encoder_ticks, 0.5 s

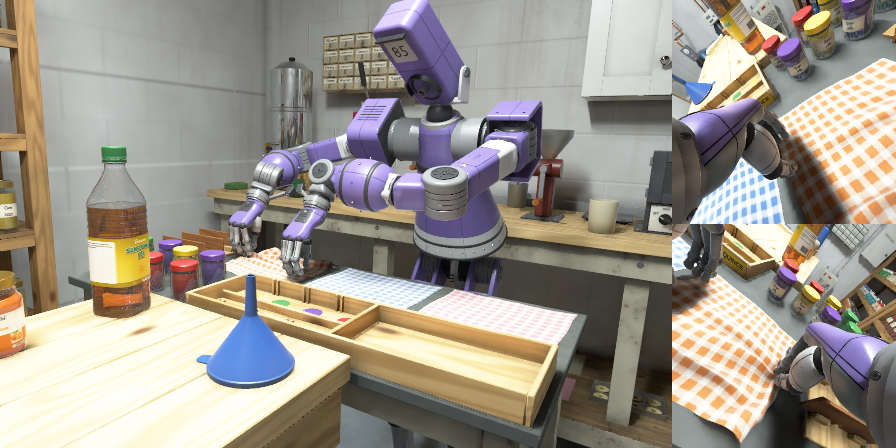R joints -14 74 27 122 55 -50 28, 415 -386 21, 0 0 -100, 100 4 0, 0, tips 15 37 124, 23 48 125, 5 47 126, -13 47 122. L joints 97 -7 -86 86 38 -94 87, 460 -178 29, -11 0 -99, -99 2 11, 37, tips 15 -21 124, 21 -74 126, 4 -73 125, -12 -74 122. Torso joints 416. Base. Camera 1318 491 333, -82 -54 -18, -56 83 3
1892,2889,2358,3438,2676,1474,2370,0,15,37,124,23,48,125,5,47,126,-13,47,122,3147,1972,1070,3026,2482,980,3041,37,15,-21,124,21,-74,126,4,-73,125,-12,-74,122,416,0,0,2048

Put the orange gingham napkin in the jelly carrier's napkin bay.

1891,2886,2373,3445,2684,1461,2366,0,17,51,119,20,38,121,4,42,123,-13,46,122,3134,1976,1048,3096,2442,941,3095,59,15,-9,124,21,-83,125,4,-84,125,-12,-84,122,416,0,0,2048
